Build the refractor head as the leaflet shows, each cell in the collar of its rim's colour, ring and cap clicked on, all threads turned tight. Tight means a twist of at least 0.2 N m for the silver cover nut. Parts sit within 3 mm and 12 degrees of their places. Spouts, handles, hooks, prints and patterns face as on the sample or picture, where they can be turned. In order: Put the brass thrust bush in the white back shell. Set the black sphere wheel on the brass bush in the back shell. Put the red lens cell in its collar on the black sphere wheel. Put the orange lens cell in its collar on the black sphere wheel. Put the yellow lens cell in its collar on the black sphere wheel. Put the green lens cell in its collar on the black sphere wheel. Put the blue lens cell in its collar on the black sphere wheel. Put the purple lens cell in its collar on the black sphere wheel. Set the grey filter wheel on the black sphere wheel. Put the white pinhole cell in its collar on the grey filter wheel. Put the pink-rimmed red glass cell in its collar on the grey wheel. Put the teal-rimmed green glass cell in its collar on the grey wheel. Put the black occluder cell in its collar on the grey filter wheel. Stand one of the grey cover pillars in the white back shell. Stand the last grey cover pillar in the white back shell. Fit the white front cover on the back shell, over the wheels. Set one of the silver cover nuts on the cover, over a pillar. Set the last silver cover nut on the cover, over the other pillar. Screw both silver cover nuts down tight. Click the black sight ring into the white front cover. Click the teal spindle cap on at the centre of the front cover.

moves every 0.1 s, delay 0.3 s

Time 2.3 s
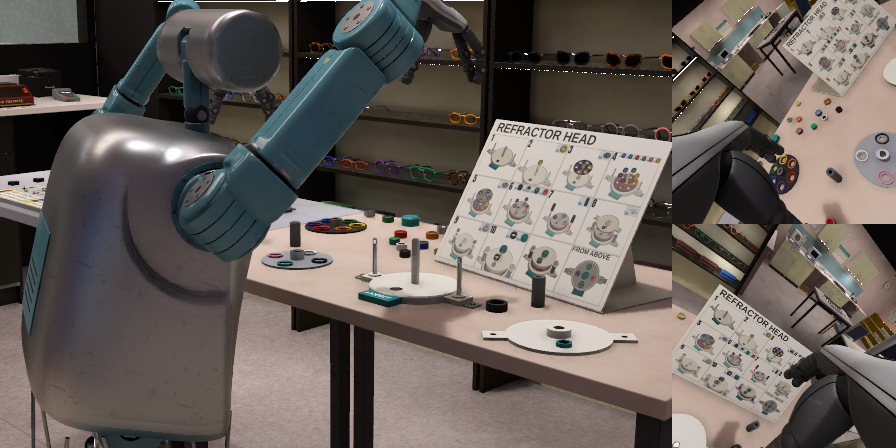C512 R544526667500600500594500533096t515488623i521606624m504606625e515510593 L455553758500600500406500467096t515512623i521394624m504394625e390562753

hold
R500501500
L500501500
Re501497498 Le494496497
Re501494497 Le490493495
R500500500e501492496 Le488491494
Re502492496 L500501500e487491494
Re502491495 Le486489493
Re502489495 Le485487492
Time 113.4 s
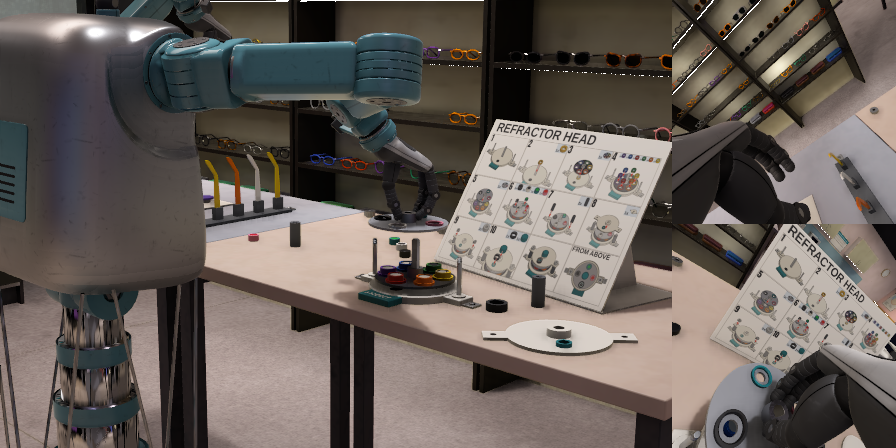C512 R534585684500600500598500519018t514529624i524562625m506563625e519520608 L436535829500600500442500418036t515479625i524428625m506427625e367534799

R504505490500514500500
R503505493499510500500
R502503496499506500500
hold
hold
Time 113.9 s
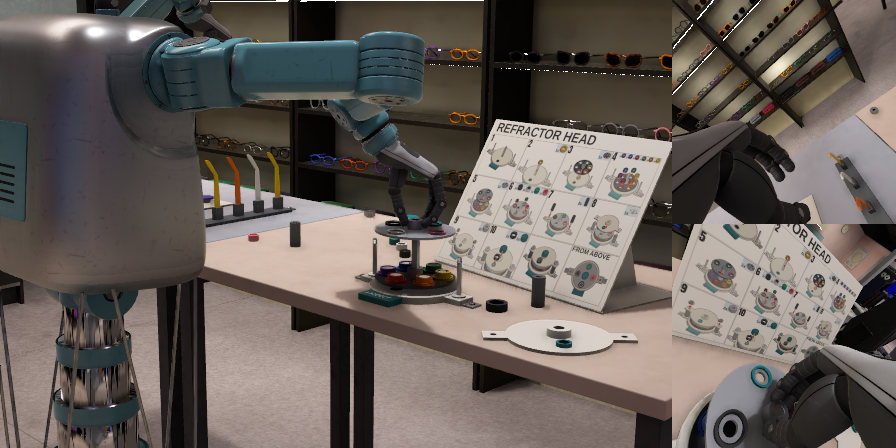C512 R536587678500600500600500491018t514529624i524562625m506563625e520520610 L436535829500600500442500418036t515479625i524428625m506427625e367534799

hold
R499504499500499499500
R498508499500498498500
R499509499
R500507500
R500504500
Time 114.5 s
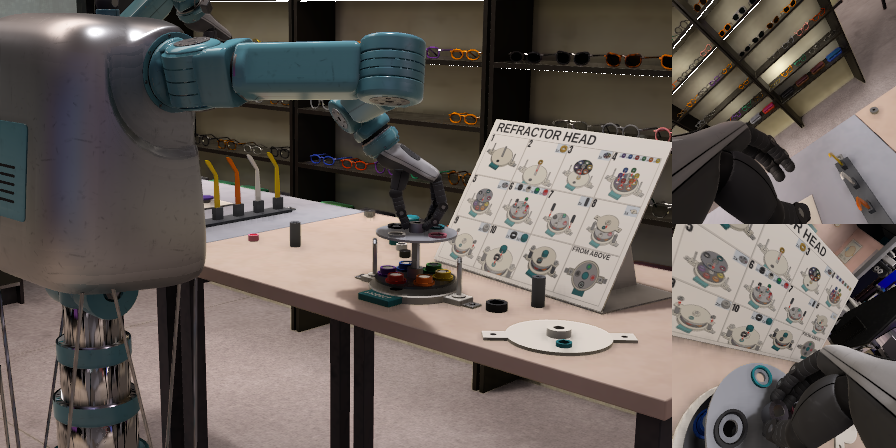C512 R536589677501600500599499490018t514529624i524562625m506563625e520521610 L436535829500600500442500418036t515479625i524428625m506427625e367534799

hold
hold
R500508500
R500517500
R500521499i499491498m499490496
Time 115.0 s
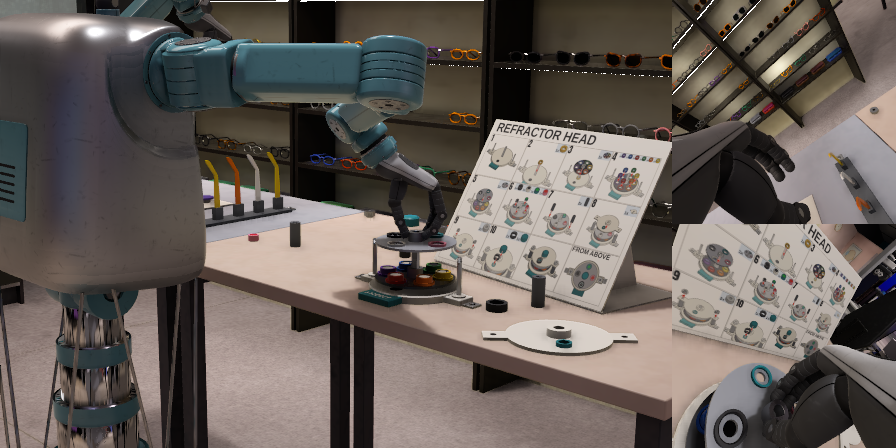C512 R536592677502600500600498491018t514529624i524562625m506563625e521522610 L436535829500600500442500418036t515479625i524428625m506427625e367534799

R500520500
R499515500
R499510500t500514496i499493498m500492497e502499505
R500505500t500505499i499498499m500497499e501499502
Rt500499500i500501500m500501500
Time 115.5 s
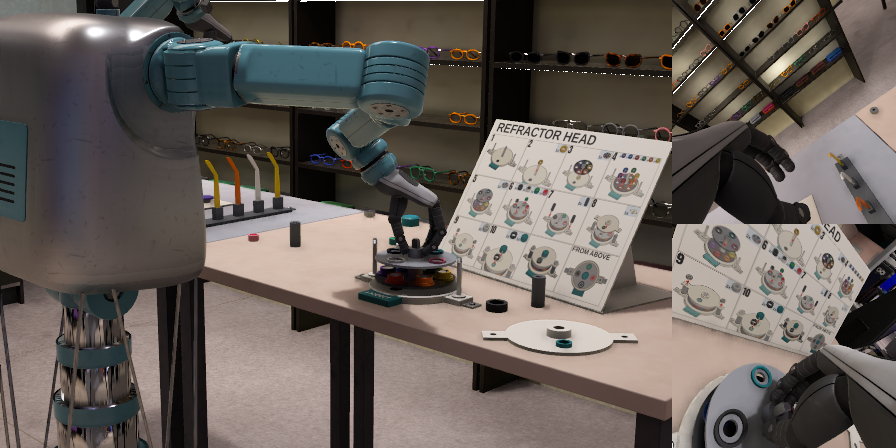C512 R536601677502600500600498491018t514530624i524562626m506563625e522525613 L436535829500600500442500418036t515479625i524428625m506427625e367534799

Rt500499500i500502500m500501500
Rt500498500i500502500m500502500
Rt500498500i500502500m500502500
Rt500495500i500507500m500506500
Rt501494500i500507500m500507500
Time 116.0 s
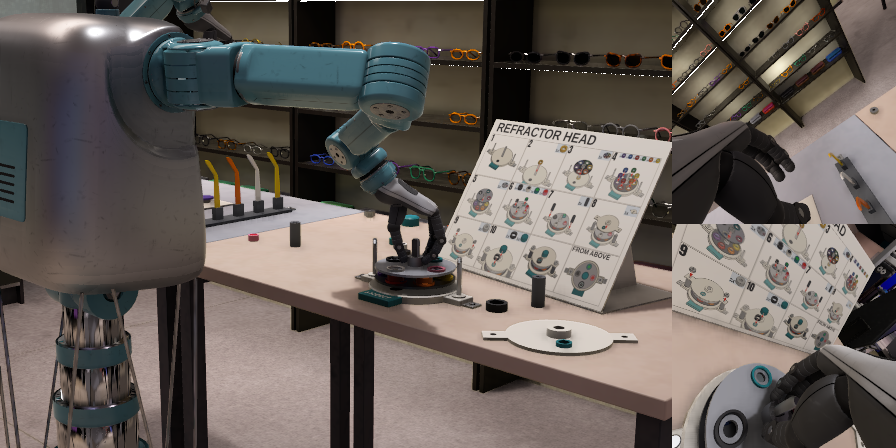C512 R536603677502600500600498491023t514527624i524565626m506565625e522525614 L436535829500600500442500418036t515479625i524428625m506427625e367534799

Rt501496500m501505500
hold
hold
hold
hold
hold
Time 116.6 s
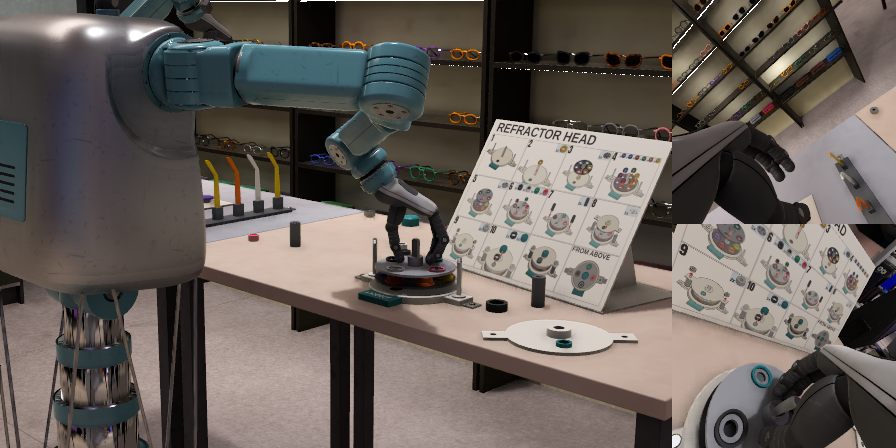C512 R536603677502600500600498491035t515522624i524572626m507572625e522525614 L436535829500600500442500418036t515479625i524428625m506427625e367534799

R500490500
R500479500
R500469501500499500500
R500466505500498500500t500502500i500498500m500498500
R500473515500494500500t501506499i499497499
R500485526499489500500t500502500i500498500e505490518
R500497537499485500500e508491526
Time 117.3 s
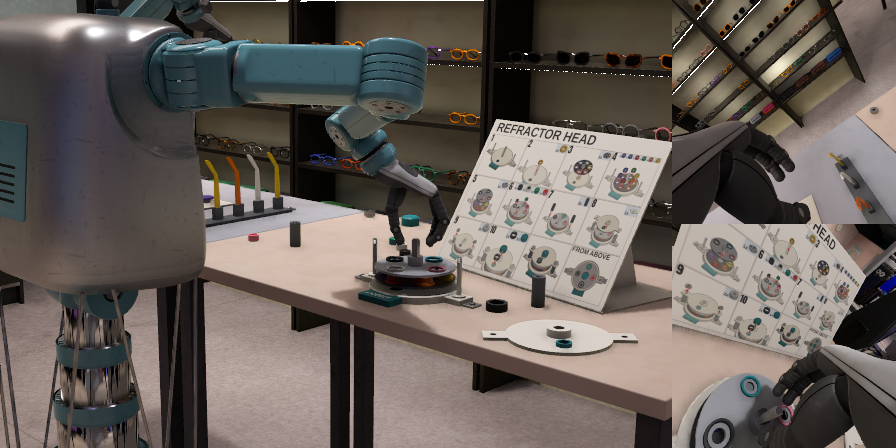C512 R536591678502600500600498492035t515522624i524572626m507572625e521522610 L436535829500600500442500418036t515479625i524428625m506427625e367534799

R499505545500483500500e508496533
R499510548501482501500e507499535
R499511548501482501500
R499512547500481500500
R499513548500481500500
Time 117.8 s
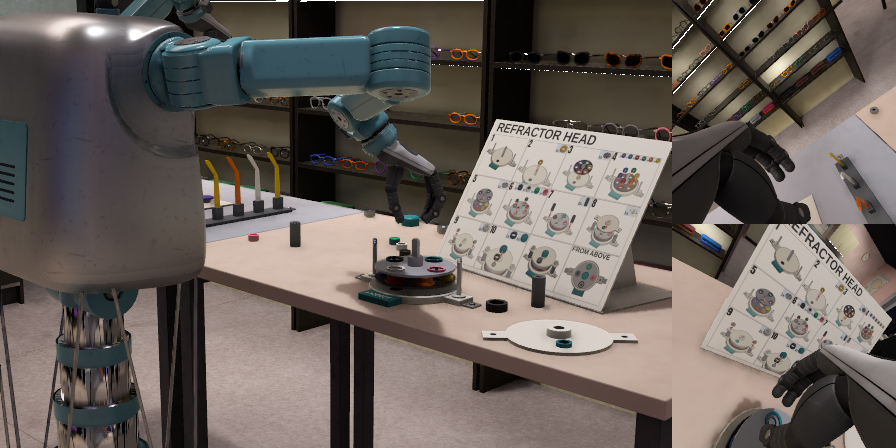C512 R535589695502600499599498515031t515524624i524570626m507570625e524519621 L436535829500600500442500418036t515479625i524428625m506427625e367533798

R499513548501481500500
R500513548501482500500e499504533
R500513548501482500500e497504535
R499513548501481500500e495506535
R499513547500481500500
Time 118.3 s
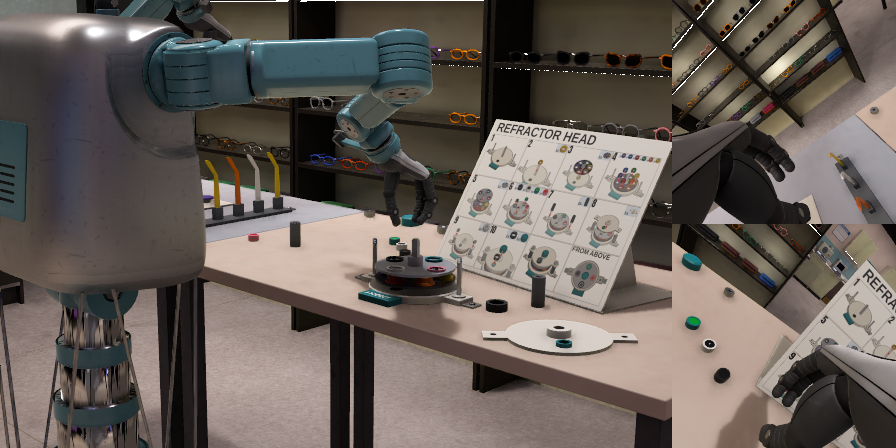C512 R535596723501600500586499551031t515524624i524570626m507570625e525521643 L436535829500600500442500418036t515479625i524428625m506427625e367534799

R500513544500482500500
R500511539501485500500
R500509532501488500500
R500506522501492500500
R500503513501495500500
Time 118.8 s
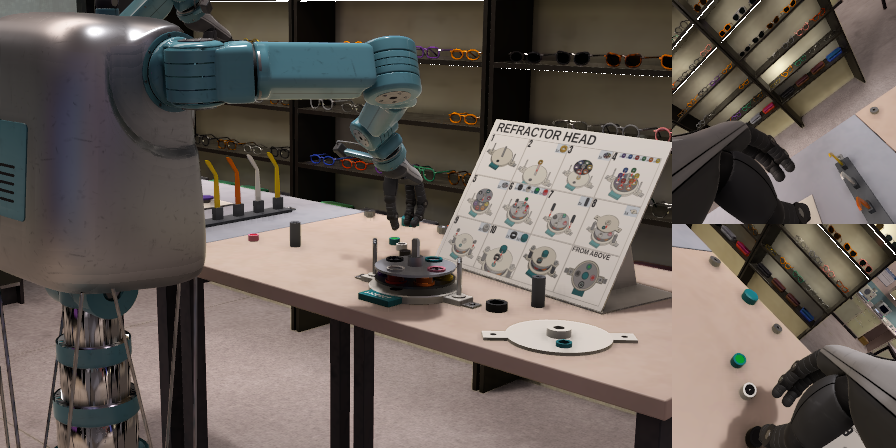C512 R535603747501600500565500576031t515524624i524570626m507570625e522525661 L436535829500600500442500418036t515479625i524428625m506427625e367533798

R501502506500497500500
hold
hold
R500500499
R500501499
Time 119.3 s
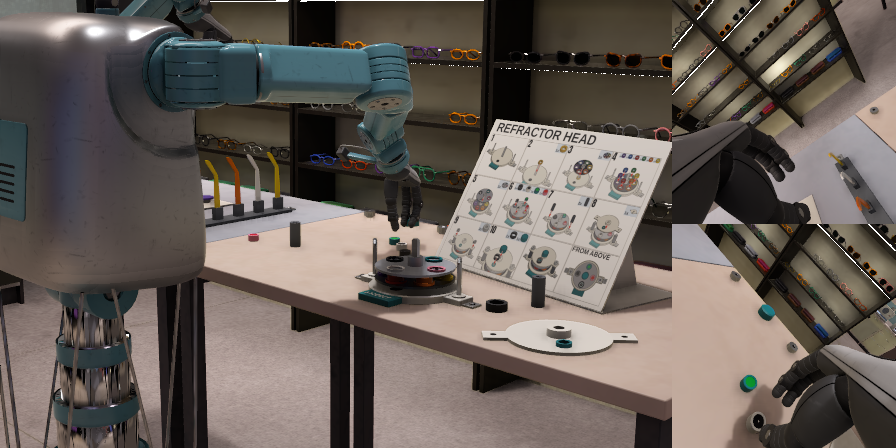C512 R535604754500600500558500581031t515524624i524570626m507570625e519527667 L436535829500600500442500418036t515479625i524428625m506427625e367533798

R500507499
R501515500
R500520500
R500520500t500502500i500496500m500497500e497510505
R500516500t500504500i500494500m500495500e497506504
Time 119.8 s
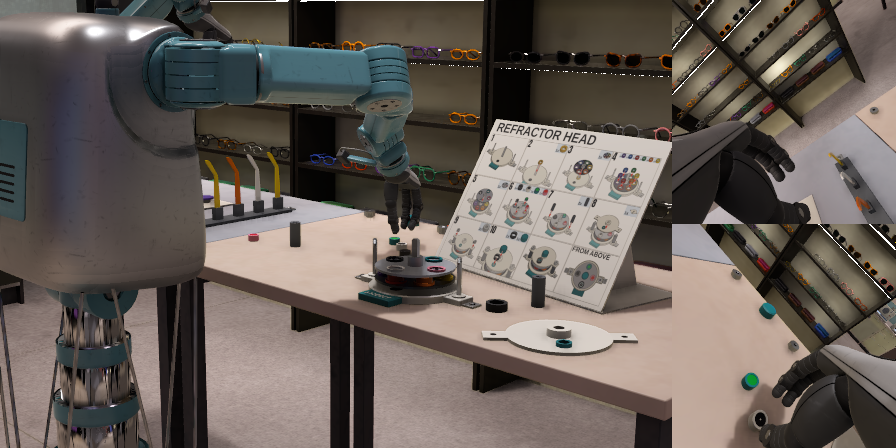C512 R535607754501600500558500581031t515524624i524570626m507570625e519529667 L436535829500600500442500418036t515479625i524428625m506427625e367533798

R499511500t500504500i500494500
R500505500t500504500i500494500m500495500
Rt500504500i500494500m500495500
Rt500504500i500494500m500495500
Rt500499500i499498499m500495500
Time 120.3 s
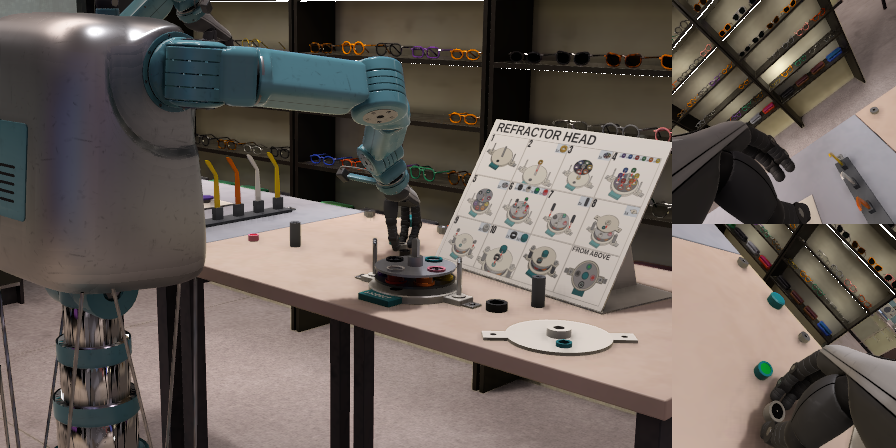C512 R535615754501600500558500581021t515528624i524563626m507565625e518533669 L436535829500600500442500418036t515479625i524428625m506427625e367533798

Rt500501500i499497499m500499500
Rt501506499i499496499m500499499
Rt501511497i499495499m500498498
Rt501513496i499494498m499496498
R500498500t501511497
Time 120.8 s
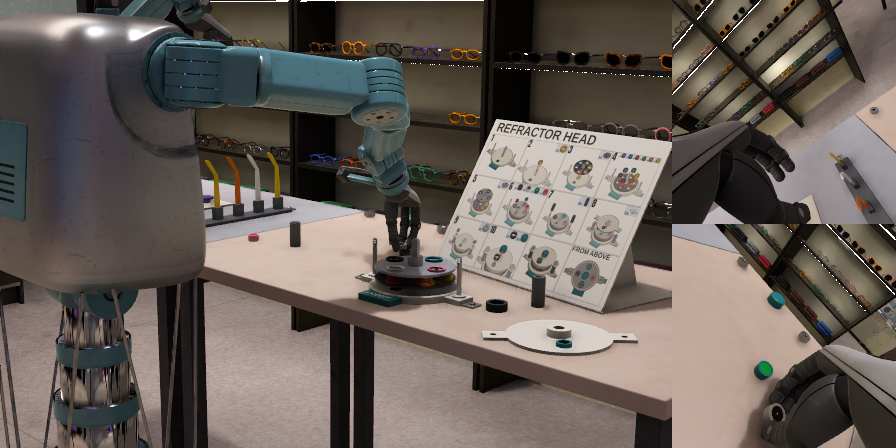C512 R535615754501600500558500581018t515528625i524560626m507561626e518533669 L436535829500600500442500418036t515479625i524428625m506427625e367533798

R500490500i499493498
R500481499m500495498
R500476492500498500500t501511497
R498476483500494501500
R498478469500489501500
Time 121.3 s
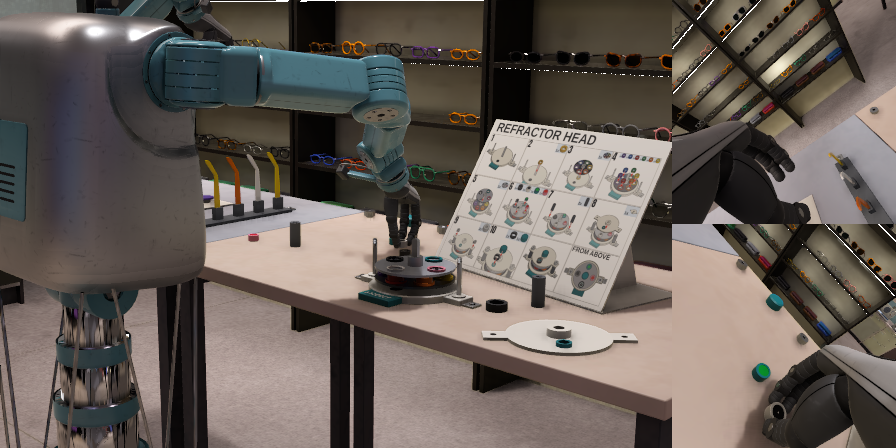C512 R535612754501600500558500581015t515530624i524559626m506561625e518532669 L436535829500600500442500418036t515479625i524428625m506427625e367533798

R496482458500485500500e513479454
R495484451500483500500
R495485449500482501500
R495485448500481501500
R495484448499481501500e498494442
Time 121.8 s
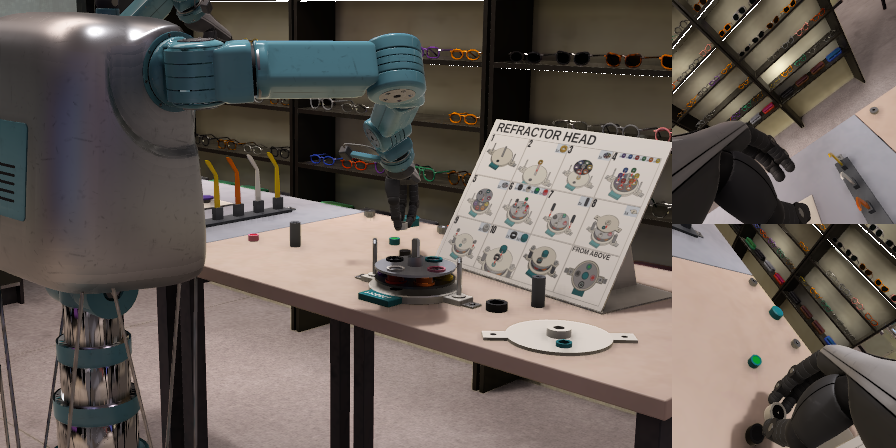C512 R534600737501600500540499592015t515530624i524559626m506561625e525521648 L436535829500600500442500419036t515479625i524428625m506427625e367533798

R495484448499482500500e494500443
R496485448499482500500
R495485450500482501500
R495485451500482501500
R496490451499482500500
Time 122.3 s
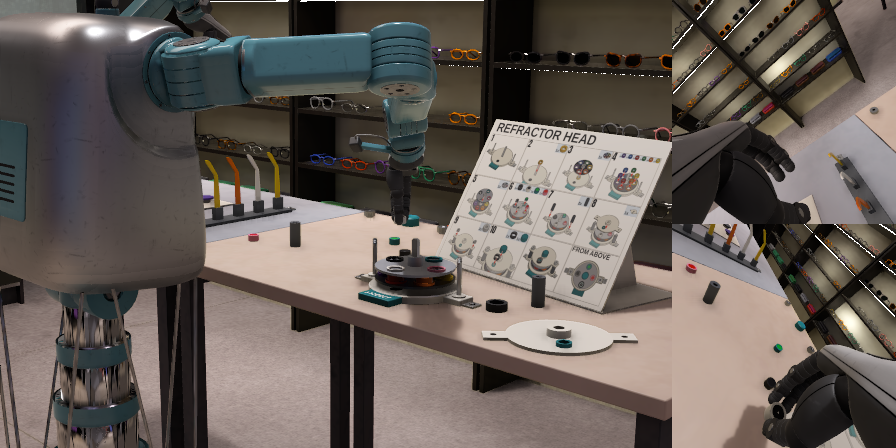C512 R531591709501600500508500600015t515530624i524559626m506561625e523518617 L436535829500600500442500418036t515479625i524428625m506427625e367534799

R496495451499482500500
R496499452499483501500
R496502454499484501500
R497507462499486501500
R498514471499490500500
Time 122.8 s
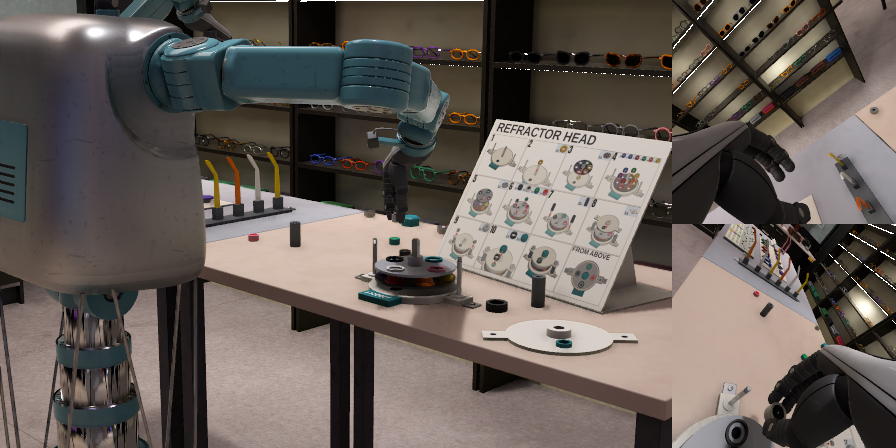C512 R528587686501600501479500598015t515530624i524559626m506561625e515522598 L436535829500600500442500418036t515479625i524428625m506427625e367534799

R499523482499494500500
R500528489500496501500
R500524494
R500515497500499500500
R499507499
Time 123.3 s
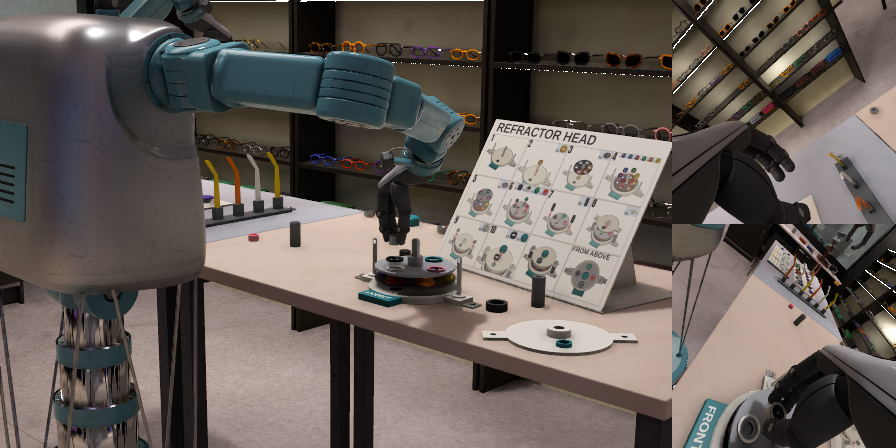C512 R527595670500600500460500592015t515530624i524559626m506561625e508526589 L436535829500600500442500418036t515479625i524428625m506427625e367534799

hold
hold
hold
R501504499499500499500
R501509498t501508498i499495498m500497499
Rt500503500i500498500m500499500
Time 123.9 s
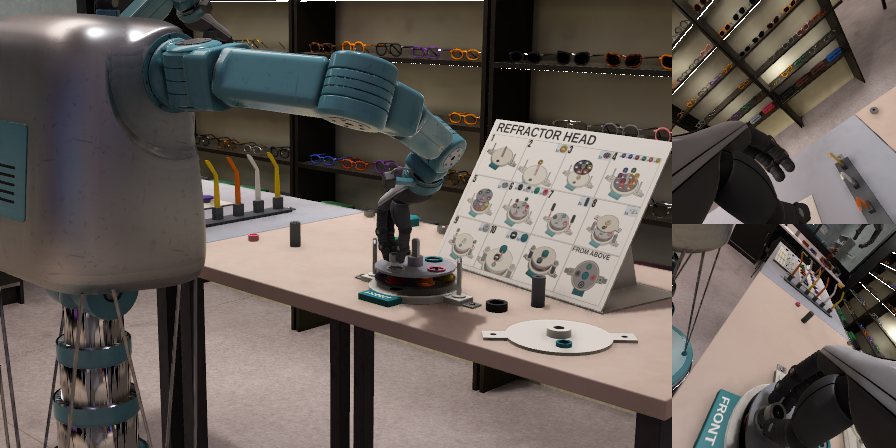C512 R527600669500600500459500591015t515530624i524559626m506561625e508526589 L436535829500600500442500418036t515479625i524428625m506427625e367534799

R500502500t500499500i500501500m500501500
Rt500499500i500501500m500501500
Rt500498500i500502500m500502500
Rt500498500i500503500m500503500
Rt500495500i500507500m500506500
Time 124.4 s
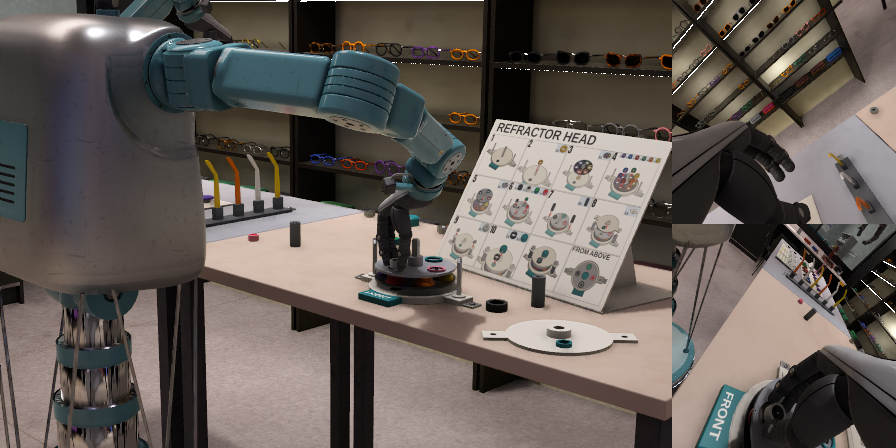C512 R527602668500600499459501591018t515528624i525560626m506562625e509526590 L436535829500600500442500418036t515479625i524428625m506427625e367534799

Ri499509499m500506500
Rt501497500
hold
Ri500501500m500501500
hold
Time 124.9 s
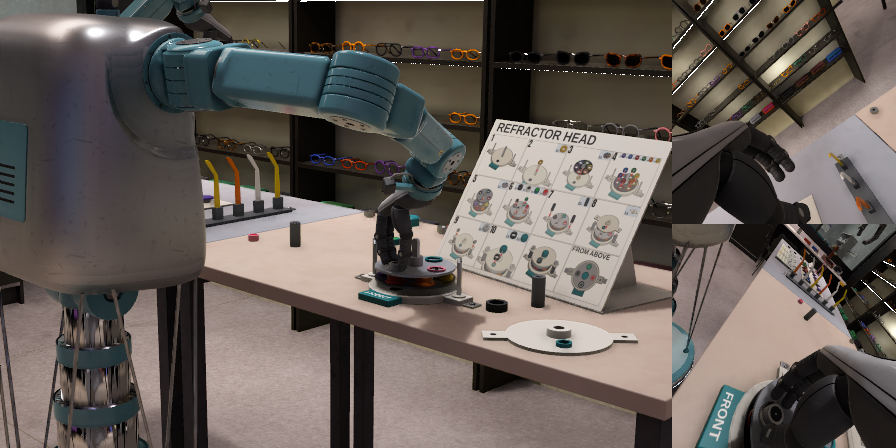C512 R527602668500600499459501591029t514524624i524568626m506568625e509526590 L436535829500600500442500418036t515479625i524428625m506427625e367534799

hold
R499490502
R497480505
R491474513
R485474522
R480483532
R476493539
